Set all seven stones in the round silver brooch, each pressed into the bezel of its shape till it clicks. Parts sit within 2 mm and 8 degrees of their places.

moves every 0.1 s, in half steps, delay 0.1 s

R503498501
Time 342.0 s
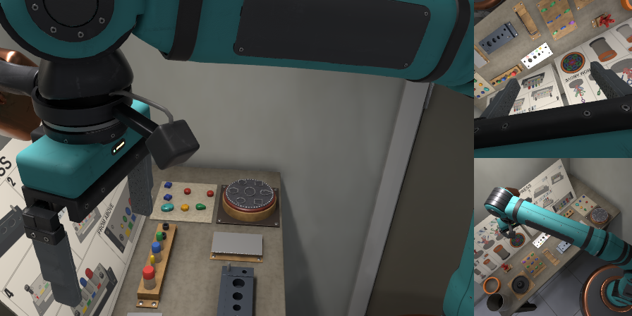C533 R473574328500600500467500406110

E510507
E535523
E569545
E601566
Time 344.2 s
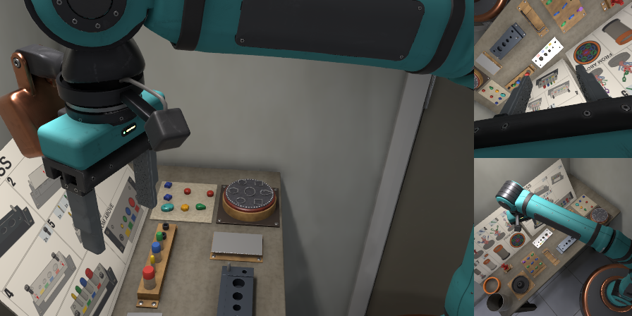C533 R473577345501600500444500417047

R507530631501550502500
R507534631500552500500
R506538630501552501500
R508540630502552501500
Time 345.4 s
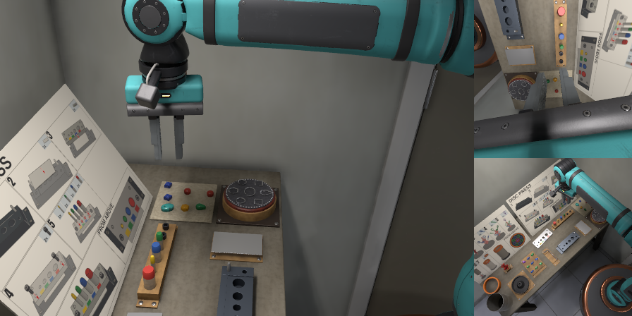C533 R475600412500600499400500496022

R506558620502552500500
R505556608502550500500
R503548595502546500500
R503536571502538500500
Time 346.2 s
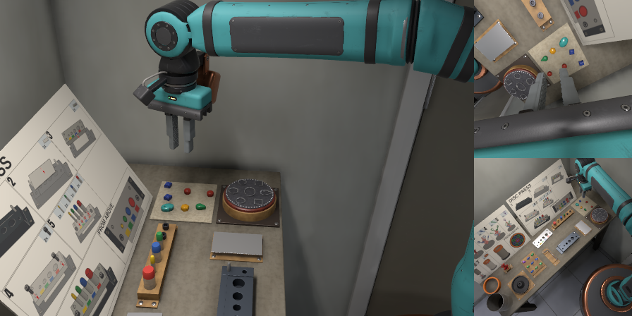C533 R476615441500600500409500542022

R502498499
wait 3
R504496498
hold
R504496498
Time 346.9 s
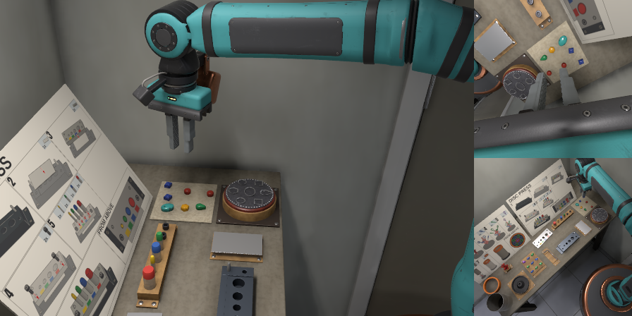C533 R477615441500600500409500543022

hold
hold
R495508504
R489522510501502502500
R476548520
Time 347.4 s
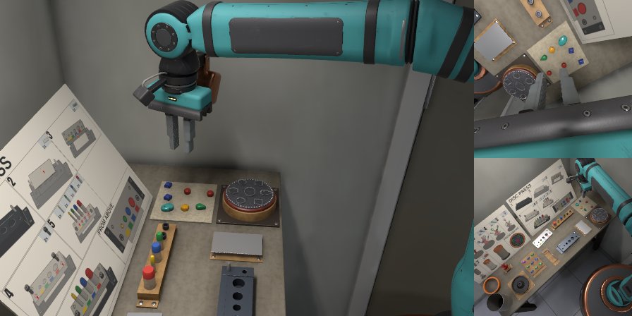C533 R476616441500600500410500543022

R468570526500504500500
R464592531
R463606529
R473606522500502500500
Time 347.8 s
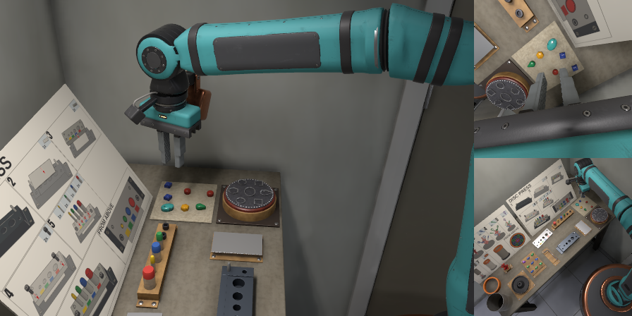C533 R470631446500600500410500544022

R481596516501504502500
R493574508
R497550504
R500526500
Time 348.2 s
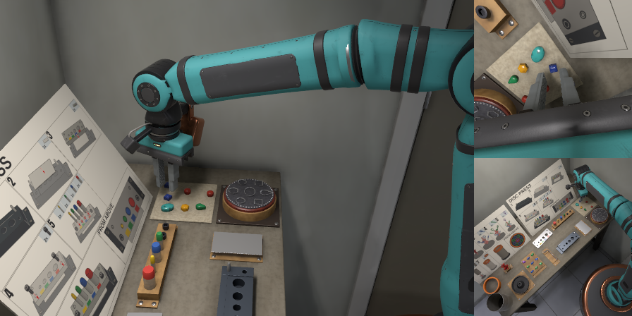C533 R467646448500600500411500546022

hold
R502500499
hold
hold
R502506499
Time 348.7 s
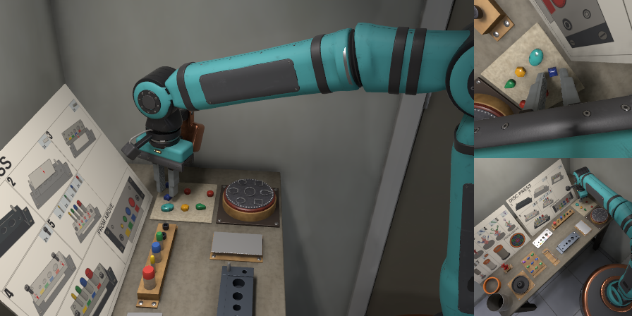C533 R467648448500600500411500546022

R502514499
R502518499
R503514501500498500500
hold
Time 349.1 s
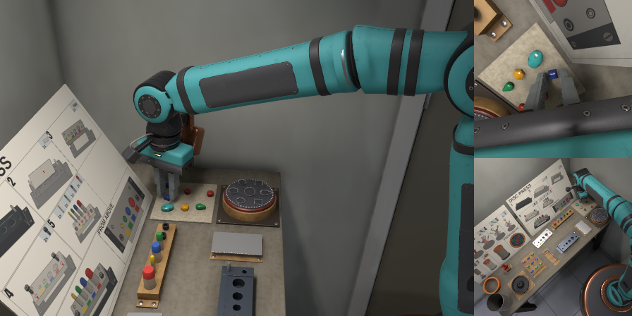C533 R467650449500600500411500546022

hold
hold
R502498499500500500478
hold
hold
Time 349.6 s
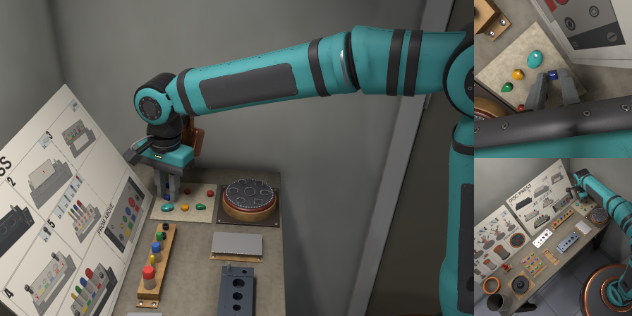C533 R467651449500600500411500545013

hold
R502496499
R504486498
R507474496500502500500
R521458494500512500500
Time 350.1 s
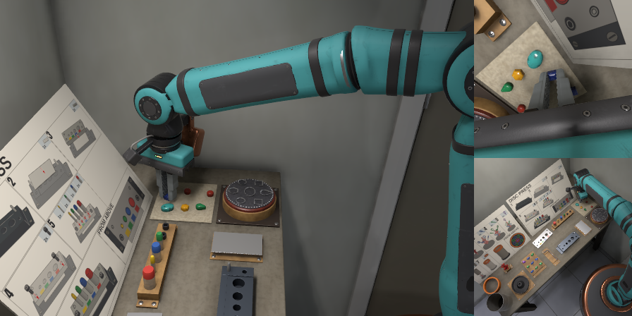C533 R467650449500600500411500545012

R542450490500524500500
R566450483500540500500
R583458479500554500500
R593466476500562500500
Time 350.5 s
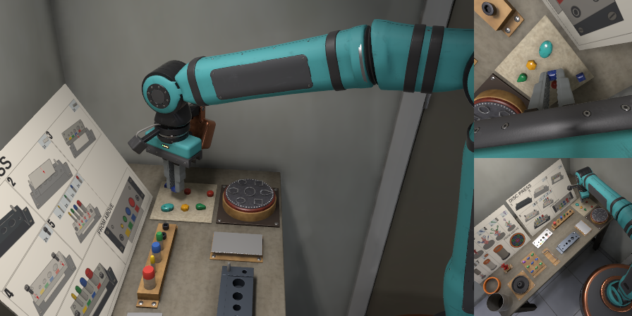C533 R475642447500600500420500559012

R599476476500564500500
R600484476499564499500
R601490475498564499500
R600496476498564499500
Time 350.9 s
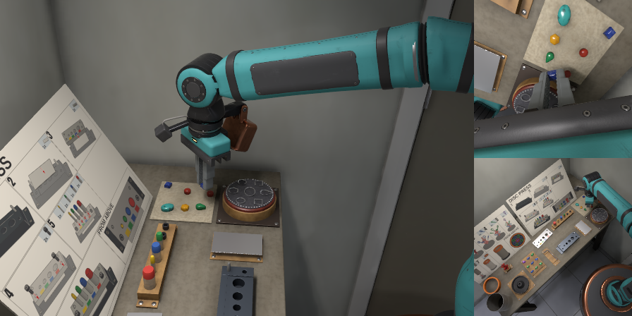C533 R492638443499600500449500586012

R599500476500564500500
R592504477500562500500
R579506480501558498500
R562506484500548498500
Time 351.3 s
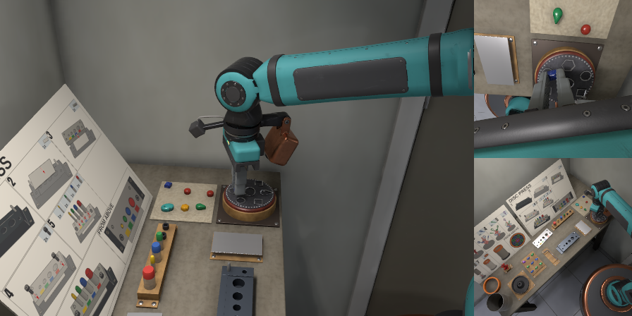C533 R509639438499600500485500599012

R543504489500536498500
R524500493500520500500
hold
hold
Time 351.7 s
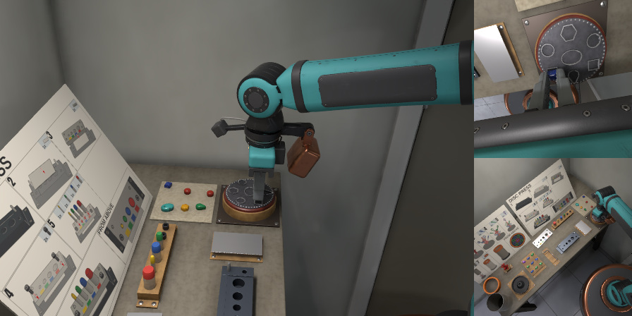C533 R516640437500600500506500600012

R502498500
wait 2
R502504500
R500510500500498500500
R500514500
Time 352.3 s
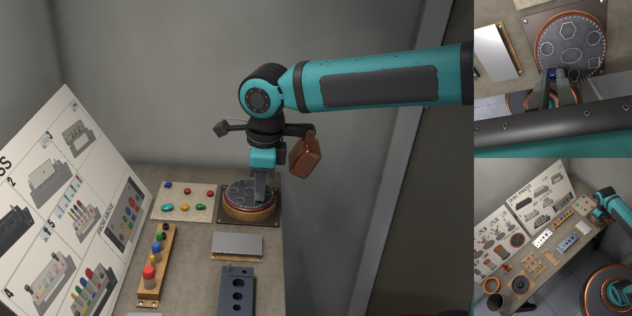C533 R516640437500600500506500600012

R500514500
R502514500
R502514500
R502518500
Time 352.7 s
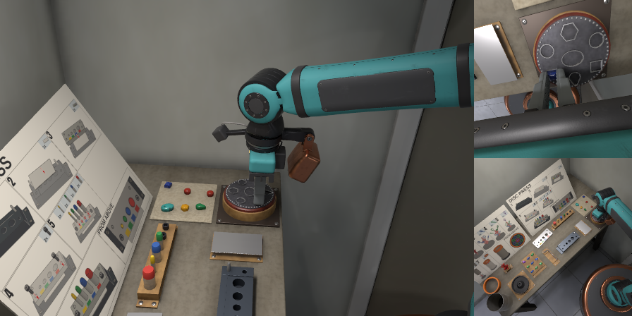C533 R516643437500600500505500600012

R502522500
hold
hold
R502508500
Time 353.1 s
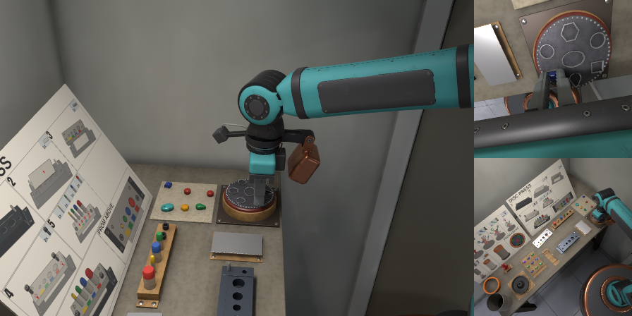C533 R516643437500600500505500600012

R502500500
R502498500
hold
hold
R502498500500500500511
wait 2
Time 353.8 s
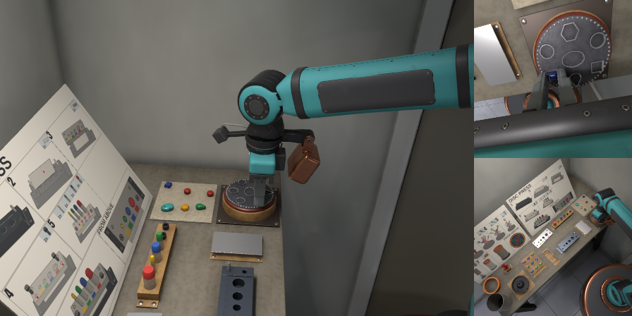C533 R516643437500600500505500600023

hold
R500496500
R496486502
R484474507
R461464518
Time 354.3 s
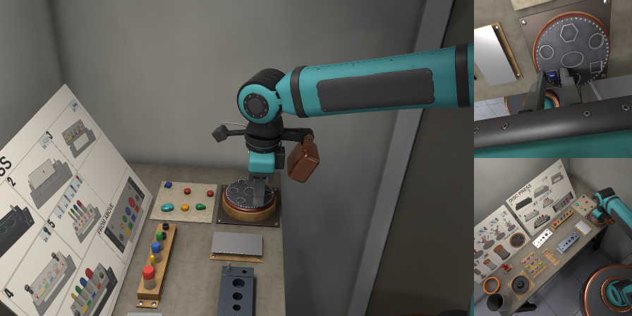C533 R515641437500600500505500600023

R431462531500502500500
R404470545500504500500
R388480552500506500500
R381492555500506500500
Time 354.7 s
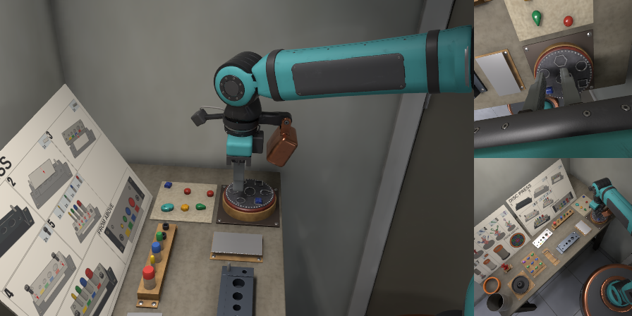C533 R500636444500600500507500600023

R379502556500506502500
R380516555500506502500
R384528552500506502500
R398540546500506502500
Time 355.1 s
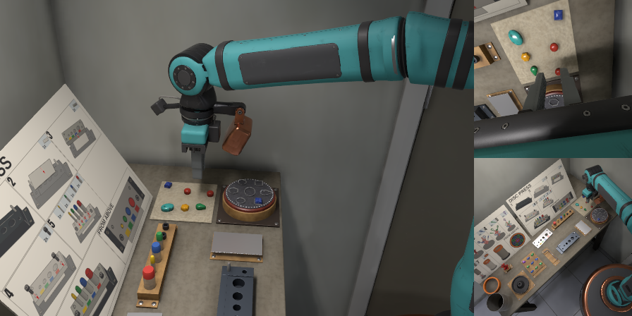C533 R479638454500600500511500599023

R415546537500506502500
R443544527
R466536516502504502500
R485522508
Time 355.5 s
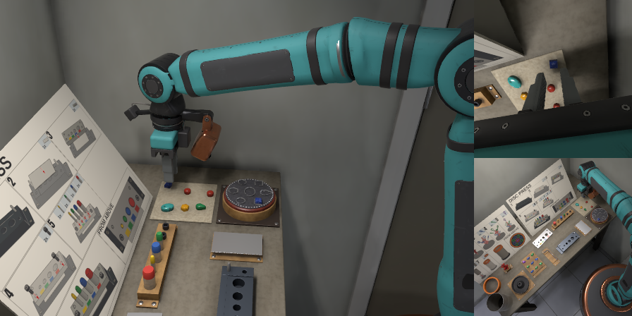C533 R466646460500600499513501599023

hold
R500500498500500500500
hold
hold
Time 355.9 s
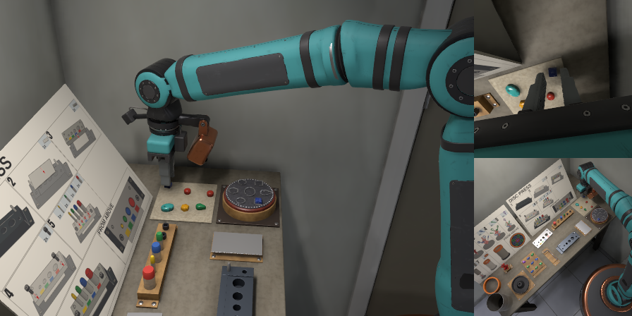C533 R466648460500600500514500599023

R502506500
R502512500
R502516500
R502512498
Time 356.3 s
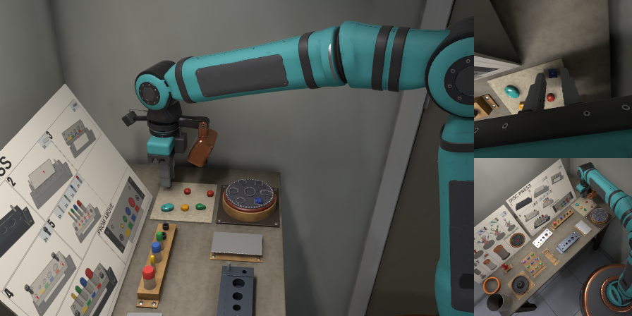C533 R466650460500600500514500599023

R502506498
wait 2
R502498500
hold
R502498500500502500477
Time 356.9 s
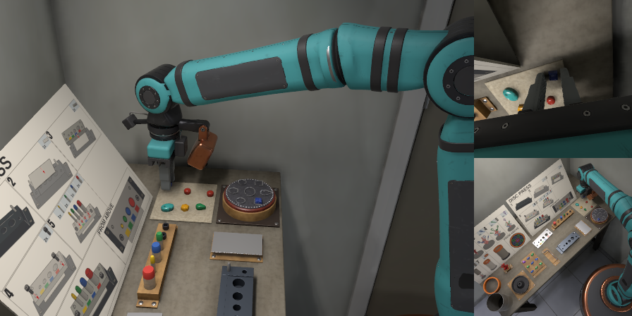C533 R466651460500600500514500599023

hold
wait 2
R502496498
R504486497
R510472499
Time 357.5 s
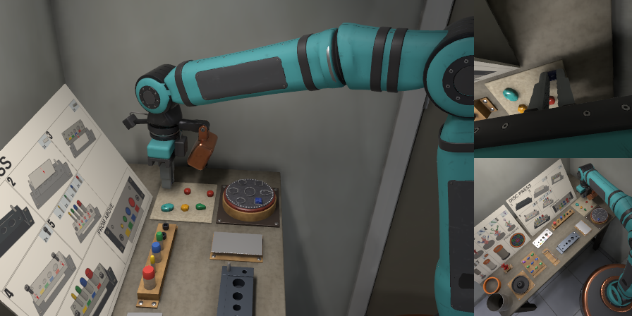C533 R466651460500600500515500599012

R532454495500498500500
R557444491
R587444487500496500500
R607454485500496500500
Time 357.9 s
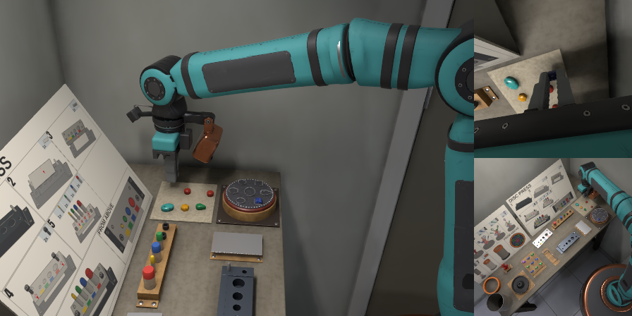C533 R472643459500600500514500599012

R619468484500494500500
R625480484500494500500
R625490483500494500500
R625498482500494498500
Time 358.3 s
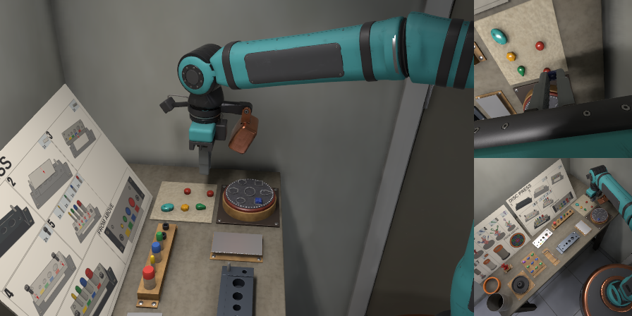C533 R492638457499600500511500599012

R613502485500494498500
R599506487
R575506490502496498500
R554506492
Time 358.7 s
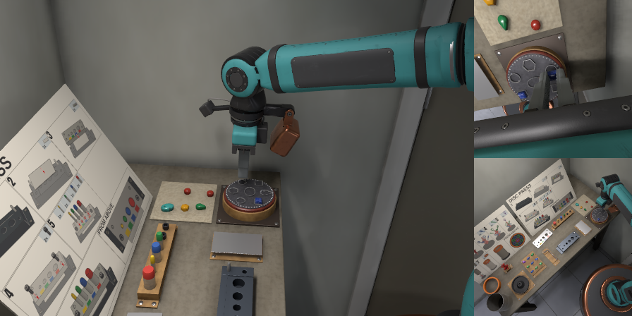C533 R512639454499600499507501600012

R530502494
R514500497
hold
hold
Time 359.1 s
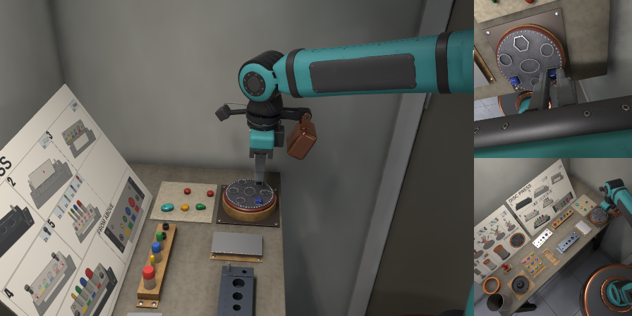C533 R517640453500600500506500600012

hold
R502504500500502502500
R500510500500506502500
R502514498
R502514498500504500500
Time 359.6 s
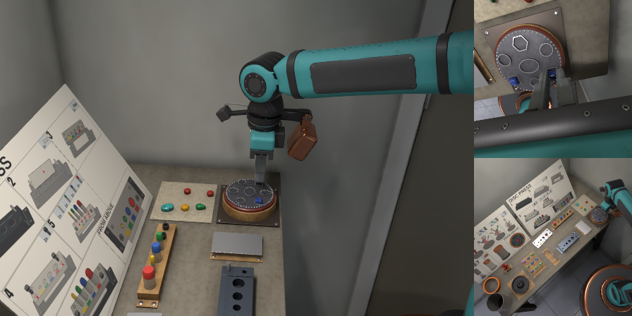C533 R517641453500600500508500600012

R502514498
R500514500
R502516500
R500520500
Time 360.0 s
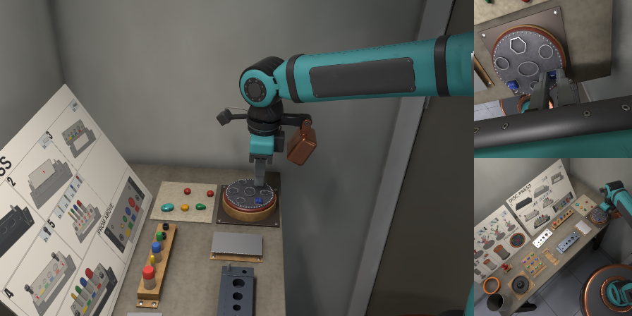C533 R517643453500600500509500600012

R502520500
R502516500
R502508500
R502500500
R502498500
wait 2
R502498500500500500511
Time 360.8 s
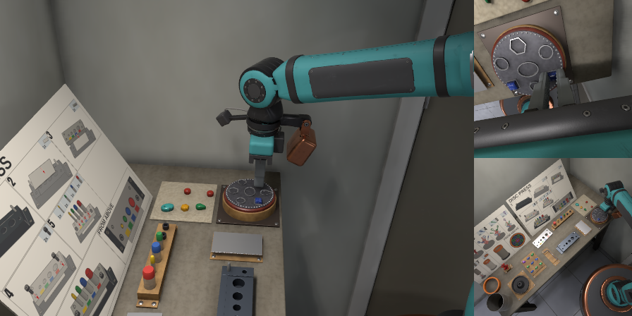C533 R517643453500600500509500600012

hold
hold
hold
R500494500
R496486498
